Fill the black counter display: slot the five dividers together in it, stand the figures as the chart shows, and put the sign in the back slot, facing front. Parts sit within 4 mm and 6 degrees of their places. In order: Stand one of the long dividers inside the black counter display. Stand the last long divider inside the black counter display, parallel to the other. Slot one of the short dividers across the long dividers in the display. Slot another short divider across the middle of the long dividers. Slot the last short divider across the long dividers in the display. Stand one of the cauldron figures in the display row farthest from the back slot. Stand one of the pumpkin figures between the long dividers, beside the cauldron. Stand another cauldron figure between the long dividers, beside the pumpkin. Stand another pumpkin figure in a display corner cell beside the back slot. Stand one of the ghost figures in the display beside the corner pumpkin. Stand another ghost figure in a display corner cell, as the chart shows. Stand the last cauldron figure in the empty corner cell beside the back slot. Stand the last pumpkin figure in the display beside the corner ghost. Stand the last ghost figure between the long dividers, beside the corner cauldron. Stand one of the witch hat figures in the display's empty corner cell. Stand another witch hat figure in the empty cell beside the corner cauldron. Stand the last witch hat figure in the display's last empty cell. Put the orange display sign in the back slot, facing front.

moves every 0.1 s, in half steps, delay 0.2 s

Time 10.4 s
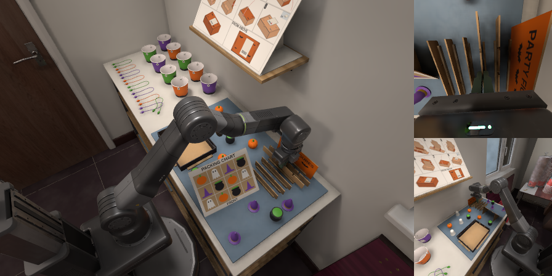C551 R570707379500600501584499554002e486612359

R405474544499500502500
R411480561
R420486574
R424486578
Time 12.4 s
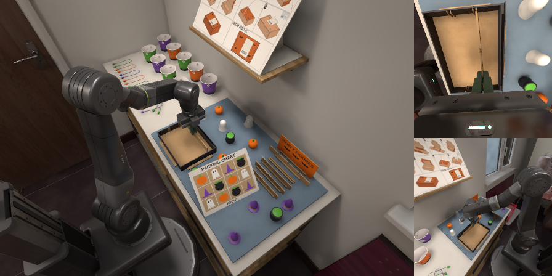C551 R476696418500600500584500554002e429584358

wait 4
R501500498
R502500497
hold
hold
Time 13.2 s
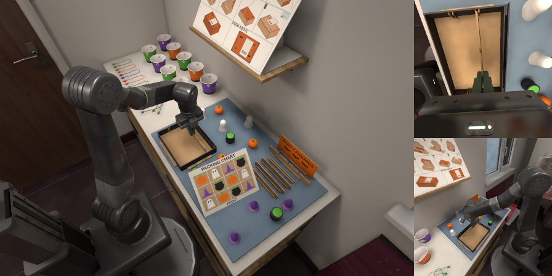C551 R475697418500600500584500554002e429585358

hold
R489508515502500501500
R479518527503500502500
R481524524503500502500
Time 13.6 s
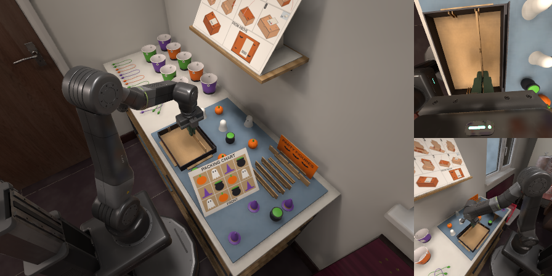C551 R476698418500600500584500554002e429585358

R490522513
R495520504
R498518499
R500512496
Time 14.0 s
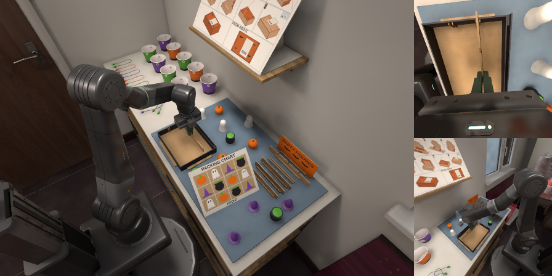C551 R472703422499600502584500554002e430586363

R502506492
R503508495498500499500
R501514498
R499524502497500498500
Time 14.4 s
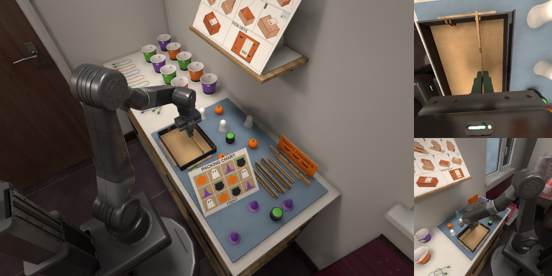C551 R473705422499600502584500554002e431587364

R497528501
R498526499
R499520497
R499512497
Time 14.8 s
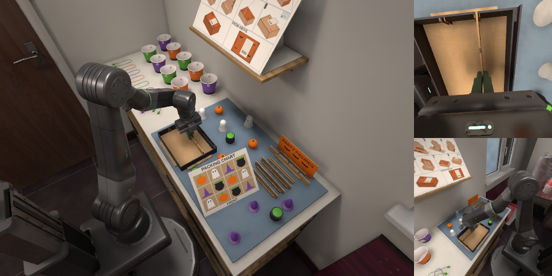C551 R472711422500600500584500554002e432588368

hold
hold
R499500497501500498518
hold
R499500497500500500500
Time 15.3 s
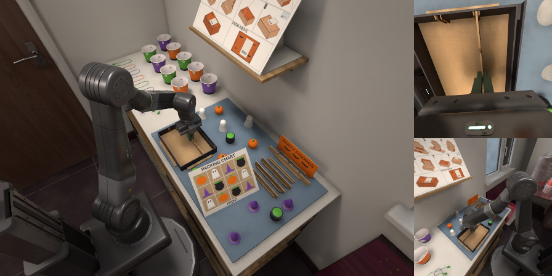C551 R472713422500600500584500554002e433589370

hold
hold
R500498500
hold
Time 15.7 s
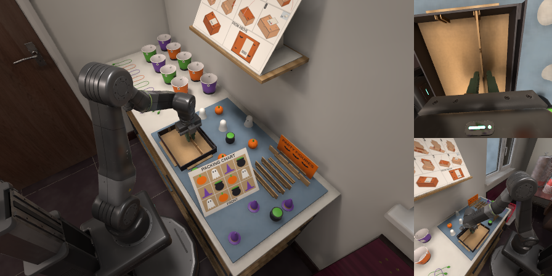C551 R472713422500600500584500554020e432589369

hold
hold
hold
hold
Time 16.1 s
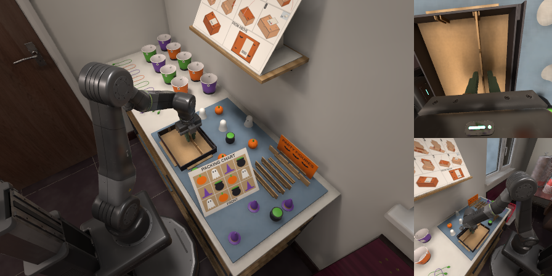C551 R472713422500600500584500554020e432589370

hold
hold
hold
hold
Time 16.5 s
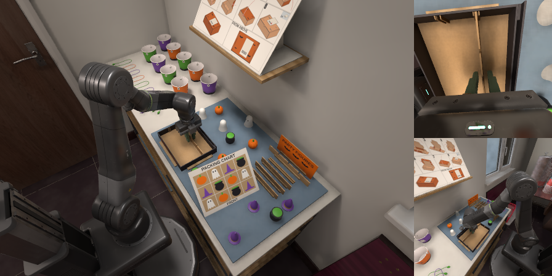C551 R472713422500600500584500554020e432589370

hold
hold
hold
hold
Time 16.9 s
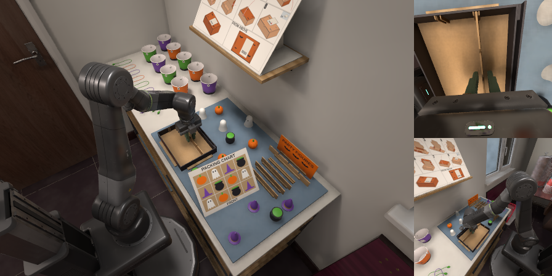C551 R472713422500600500584500554020e432589370

hold
R499482497
R502464497
R511458493
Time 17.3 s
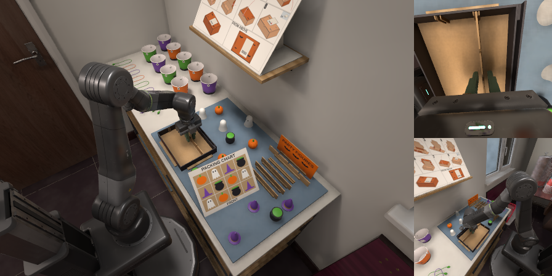C551 R472713422500600500584500554020e432589370

R528462488
R558470476
R586478464
R599482461
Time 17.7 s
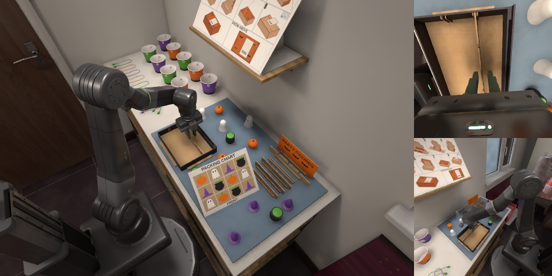C551 R475705421500600500584500554020e432587365

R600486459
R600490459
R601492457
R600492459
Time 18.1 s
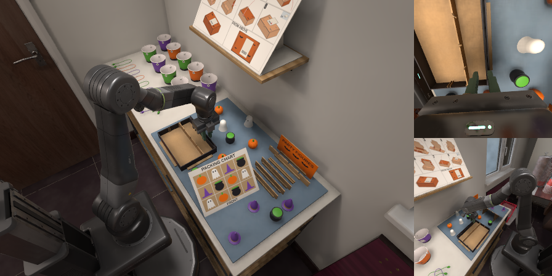C551 R495701413500600501584500554020e440588363

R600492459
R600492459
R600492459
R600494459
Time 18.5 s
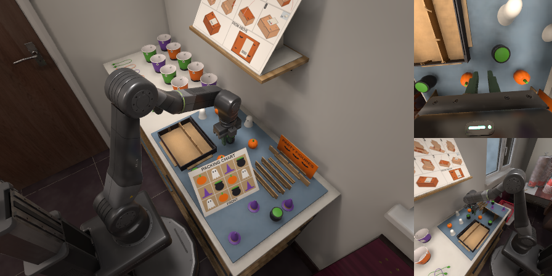C551 R517700405500600500584500554020e451591363

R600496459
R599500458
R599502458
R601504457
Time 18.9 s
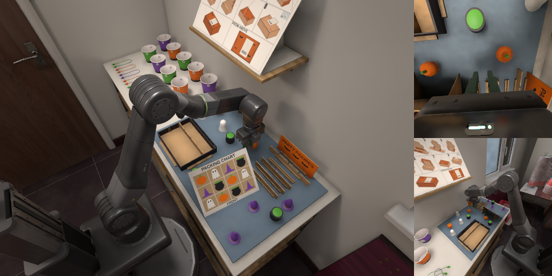C551 R539699396500600500584500554020e464597362

R600506459
R599510458
R595510460
R586514464
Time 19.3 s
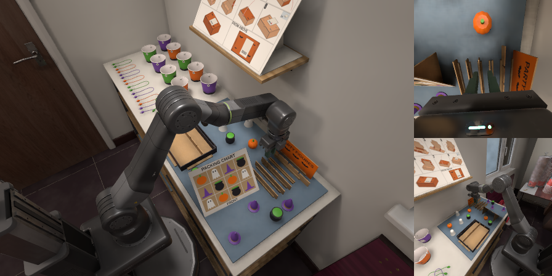C551 R561700387500600500584500554020e479607361

R570516471
R544518480
R522516490
R506508497
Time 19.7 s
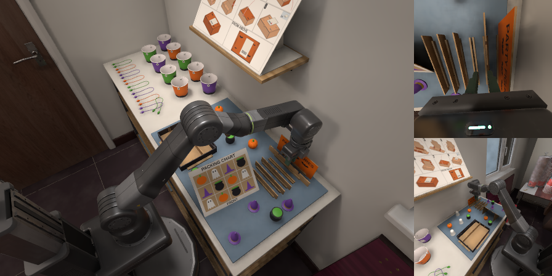C551 R580703379500600500584500554020e492620360

hold
R497498501
hold
hold
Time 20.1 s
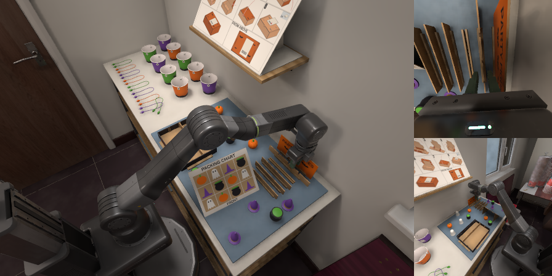C551 R583705378500600500584500554020e495623360

hold
hold
R496498502
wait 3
R492500509
R487506518
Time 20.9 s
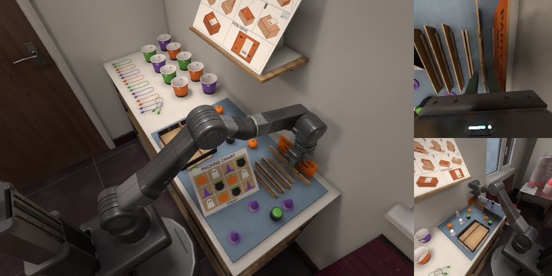C551 R583705378500600500584500554020e495622360

R483518525
R483528525
R488526516
R494518506
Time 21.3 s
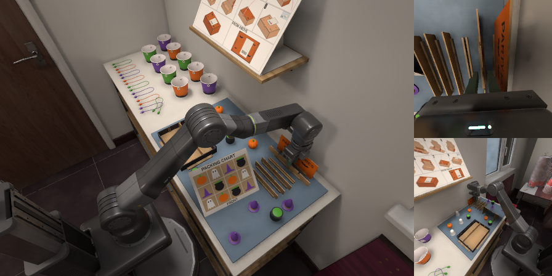C551 R581708382500600500584500554020e494622362

R498510499
hold
hold
R498498499500500500480
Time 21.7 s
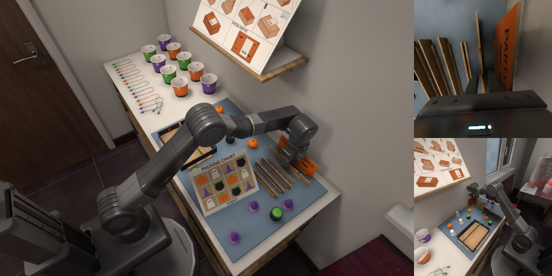C551 R580712384500600500584500554020e494623363

hold
hold
hold
hold
hold
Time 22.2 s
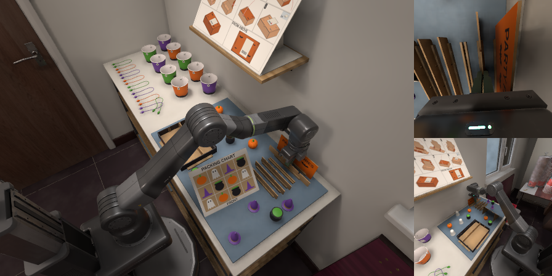C551 R580712383500600500584500554002e494623363

hold
hold
R497476501
R492456502
R471440511
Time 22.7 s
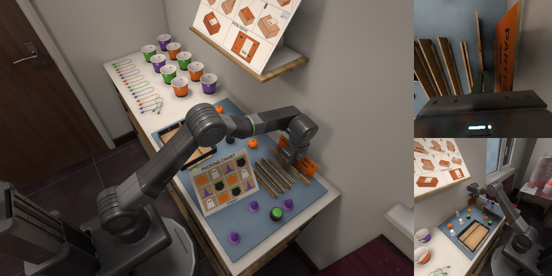C551 R580712383500600500584500554002e494623363

R447440520
R422448531
R405462539
R400474544
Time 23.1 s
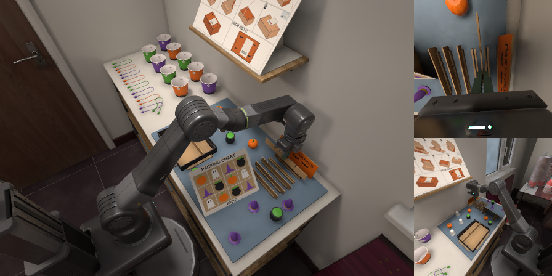C551 R572700386500600500584499554002e488616362

R398482544
R398486547
R400488553
R401492554
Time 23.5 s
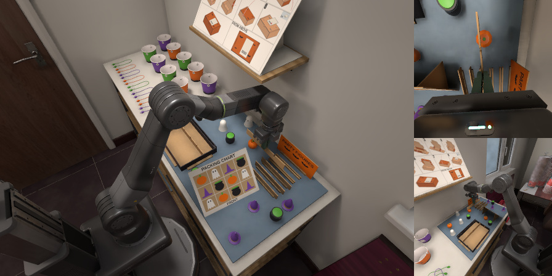C551 R551695396500600500584500554002e473603364

R402492552
R398492544
R392494534
R388496520
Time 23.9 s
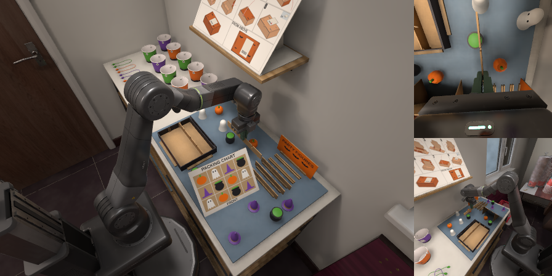C551 R530693408500600500584500554002e459596365

R390494510
R390494503
R387496499
R388498497
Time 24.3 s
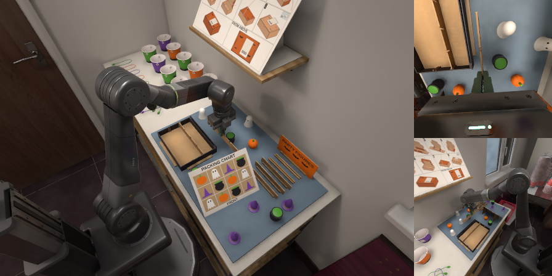C551 R506693412501600500584499554002e444589362

R387498494
R390500494
R396502492
R412506492
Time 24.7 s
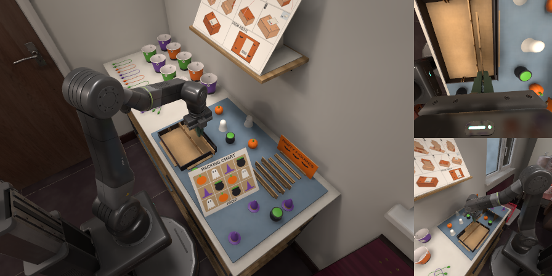C551 R482693412501600500584499554002e431584355

R430510494
R454512496
R476512498
R492506498
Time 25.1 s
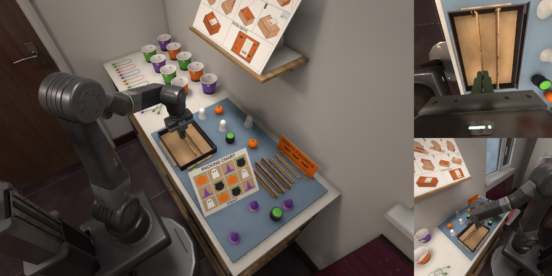C551 R464694410501600500584499554002e423581348

hold
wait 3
R501500498
R501502498
hold
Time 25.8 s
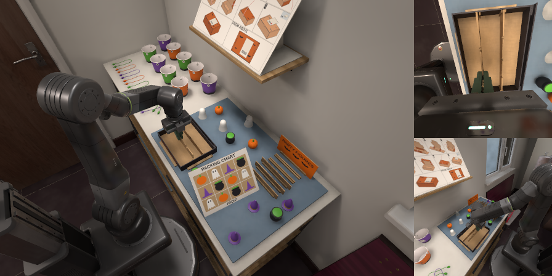C551 R462696410500600500584500554002e422581348

R501500498
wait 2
R491508511502500501500
R485518521503500502500
R486524520503500502500
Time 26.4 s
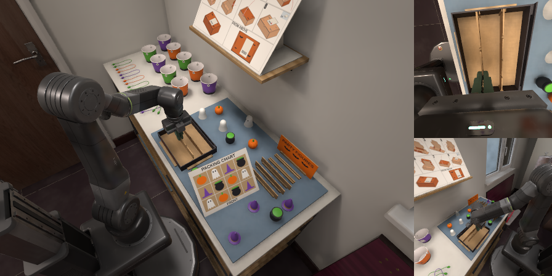C551 R463696410500600500584500554002e422581348

R494524510
R498522503
R500520500
R502510497
